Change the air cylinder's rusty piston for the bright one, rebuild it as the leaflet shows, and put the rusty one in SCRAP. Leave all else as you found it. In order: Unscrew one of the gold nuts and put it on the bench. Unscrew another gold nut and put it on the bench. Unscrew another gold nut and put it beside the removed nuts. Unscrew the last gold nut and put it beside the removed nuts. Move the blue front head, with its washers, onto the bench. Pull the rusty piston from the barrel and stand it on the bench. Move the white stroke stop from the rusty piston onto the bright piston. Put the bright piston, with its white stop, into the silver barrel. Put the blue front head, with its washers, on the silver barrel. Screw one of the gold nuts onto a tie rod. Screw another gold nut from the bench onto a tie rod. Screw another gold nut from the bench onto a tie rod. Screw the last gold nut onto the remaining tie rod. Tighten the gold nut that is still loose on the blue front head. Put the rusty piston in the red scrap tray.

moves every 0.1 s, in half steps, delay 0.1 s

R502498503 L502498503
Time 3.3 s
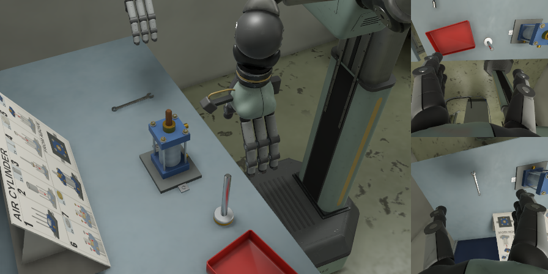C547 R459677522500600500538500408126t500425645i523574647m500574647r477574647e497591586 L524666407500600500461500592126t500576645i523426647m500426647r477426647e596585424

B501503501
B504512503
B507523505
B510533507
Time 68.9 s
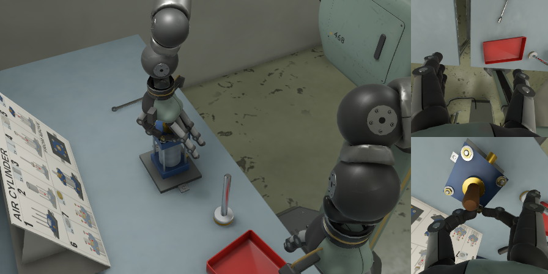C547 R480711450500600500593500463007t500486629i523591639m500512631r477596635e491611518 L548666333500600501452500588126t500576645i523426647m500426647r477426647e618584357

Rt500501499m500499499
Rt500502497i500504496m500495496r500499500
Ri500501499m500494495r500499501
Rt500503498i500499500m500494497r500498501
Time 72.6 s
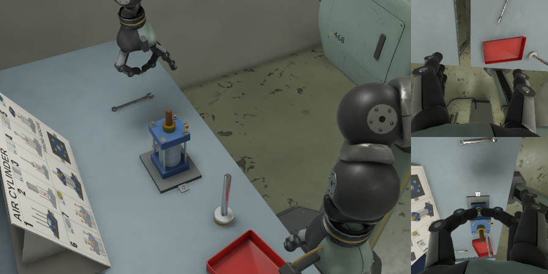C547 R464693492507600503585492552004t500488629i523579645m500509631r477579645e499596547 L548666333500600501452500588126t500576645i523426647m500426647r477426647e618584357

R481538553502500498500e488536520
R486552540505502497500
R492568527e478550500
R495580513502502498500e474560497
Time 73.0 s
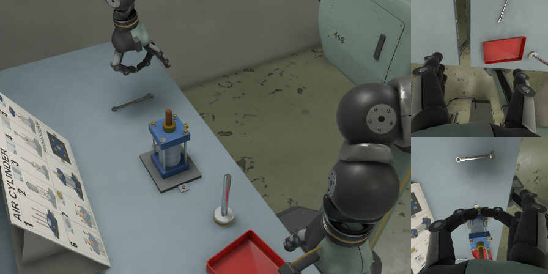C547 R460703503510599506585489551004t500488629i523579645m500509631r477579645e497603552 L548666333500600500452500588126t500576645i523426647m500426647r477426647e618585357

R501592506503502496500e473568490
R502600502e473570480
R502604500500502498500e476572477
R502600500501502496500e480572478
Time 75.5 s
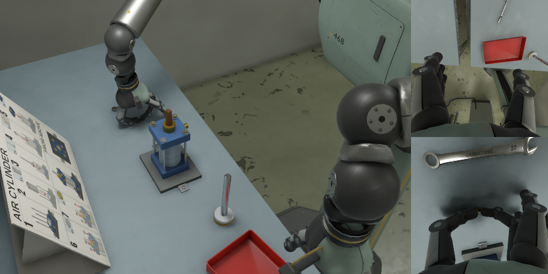C547 R459749504515599508586483548004t500488629i523579645m500510631r477579645e488637545 L548666333500600500452500588126t500576645i523426647m500426647r477426647e618585358

hold
hold
hold
Rt500504498m500493496
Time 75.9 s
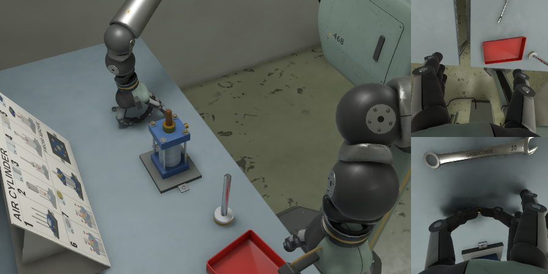C547 R459749504515599508586483548004t500488629i523579645m500509631r477579645e488637545 L548666333500600500452500588126t500576645i523426647m500426647r477426647e618585358

R502498502t500501499m500498499
Rt500499500m500501500
hold
Rt500498500m500502500
Rt500499500i500509495m500502500r500509495
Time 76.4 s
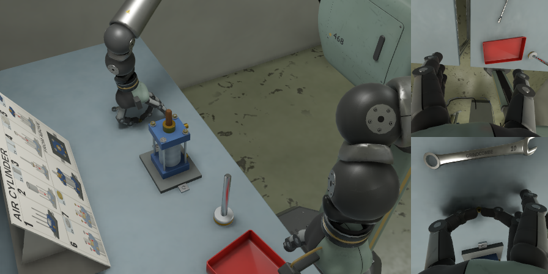C547 R459749504515599508586483548004t500488629i523579645m500510631r477579645e488637545 L548666333500600500452500588126t500576645i523426647m500426647r477426647e618585358

R502494500i500514492r500516491
R504482501i500514492r500516490
R507468497i500512491r500514490
R513456488i500509493m500500499r500509493
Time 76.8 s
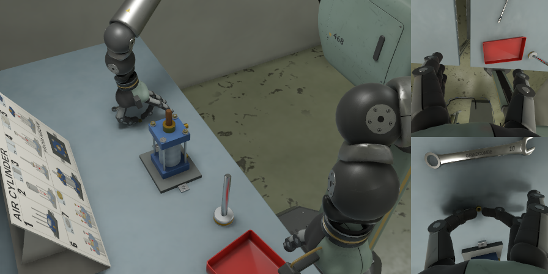C547 R459748504515599508586483548007t500487629i523592638m500512631r477592637e488636546 L548666333500600500452500588126t500576645i523426647m500426647r477426647e618585358

R521450476i500508494r500506495
R532442464r500504497
R540434453i500502498
R543426448i500502498
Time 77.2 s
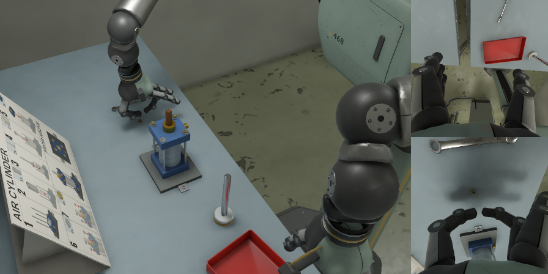C547 R463737499515599508586483548007t500487629i523601631m500512631r477601630e489630547 L548666333500600500452500588126t500576645i523426647m500426647r477426647e618585358

R546424444e501458467
R547428448502502498500i500503497e503444464
R542434454500508500500e506452473
R527456469500520500500
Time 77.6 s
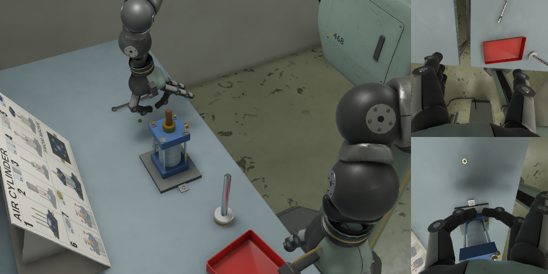C547 R473721487514599508586483548007t500487629i523600631m500512630r477603629e490620543 L548666333500600500452500588126t500576645i523426647m500426647r477426647e618585358

R515476487500530502500
R509484494497536504500e503494513
R509484494497536504500e505486505
R510484492500536502500e504488503
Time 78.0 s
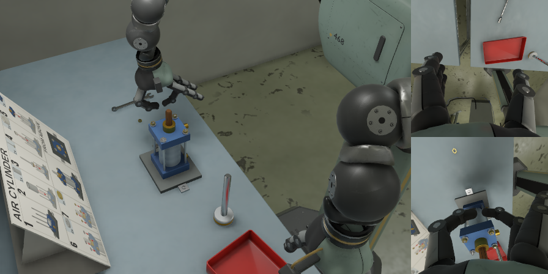C547 R477714481514599505595486529007t500487629i523600631m500512630r477603629e491617543 L548666333500600501452500588126t500576645i523426647m500426647r477426647e618585358

R512484490500536502500e503494507
R512484490499536504500
R510484492499536504500
R510484492499536504500
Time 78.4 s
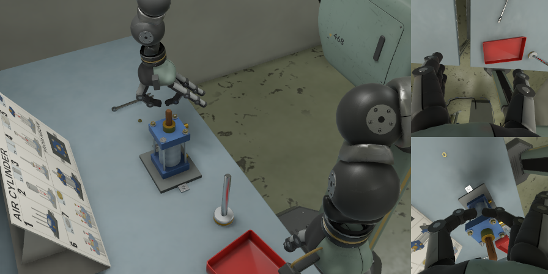C547 R479711479512599501599488502007t500487629i523600631m500512630r477603629e492615545 L548666333500600501452500588126t500576645i523426647m500426647r477426647e618585358

R512484492499536504500
R512484490501536504500
R512484490502536502500e504480491
R512484490502536502500e506472491
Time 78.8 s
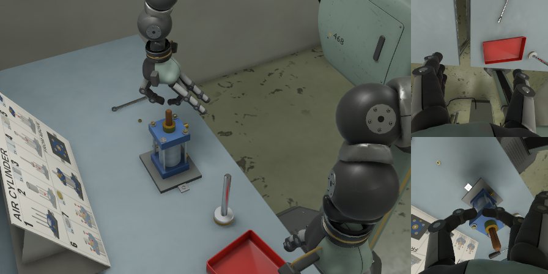C547 R481708477508600498596492474007t500487629i523600631m500512630r477603629e492615547 L548666333500600500452500588126t500576645i523426647m500426647r477426647e618585358

R510484490501536504500e504482493
R512484490501536504500
R512484492502536502500
R510484492502536502500
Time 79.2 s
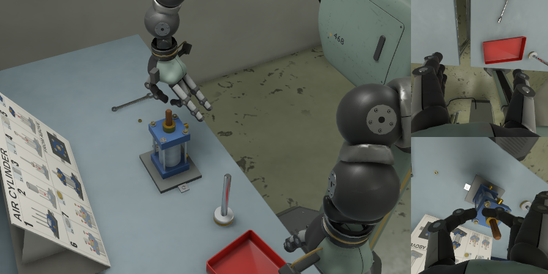C547 R483704474505600497585494448007t500487629i523600631m500512630r477603629e493611546 L548666333500600501452500588126t500576645i523426647m500426647r477426647e618585358

R510486490502536502500e504482482
R513488488504536503500e505474476
R513490488504536503500e502482478
R512502490504536503500
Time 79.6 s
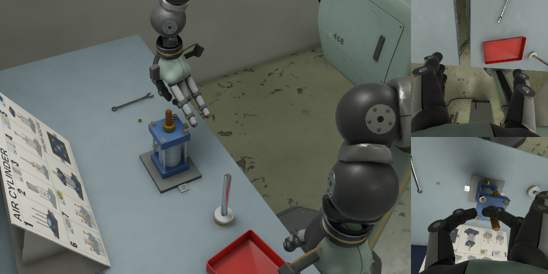C547 R485701471502600498568497426007t500487629i523600631m500512630r477603629e494607543 L548666333500600500452500588126t500576645i523426647m500426647r477426647e618585358

R509512494504534503500
R504522499502528500500
R502524502500520500500
R502514502500510500500
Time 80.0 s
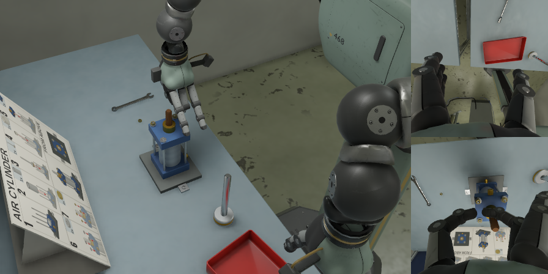C547 R487704470500600500547500412007t500487629i523600631m500512630r477603629e493608539 L548666333500600501452500588126t500576645i523426647m500426647r477426647e618585358

hold
hold
hold
hold
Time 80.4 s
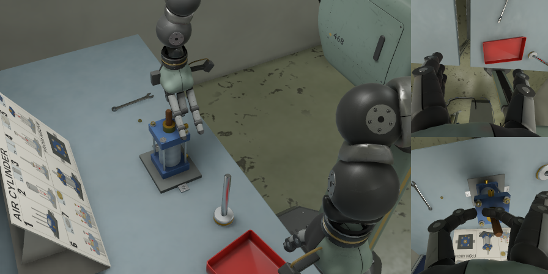C547 R487706470500600500543500410007t500487629i523600631m500512630r477603629e492609539 L548666333500600500452500588126t500576645i523426647m500426647r477426647e618585358

R500502502
R500512502500496500500
R499522504500492500500
R499524504500492500500
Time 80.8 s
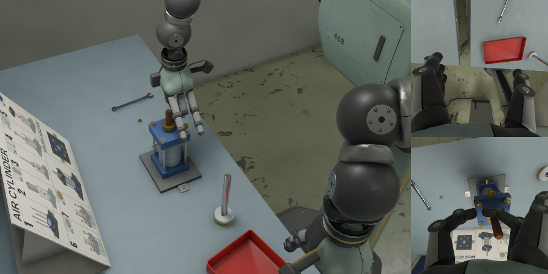C547 R486708470500600500545500411007t500487629i523600631m500512630r477603629e492610539 L548666333500600501452500588126t500576645i523426647m500426647r477426647e618585358

R501522504500494502500
R502512502
R502502502
hold
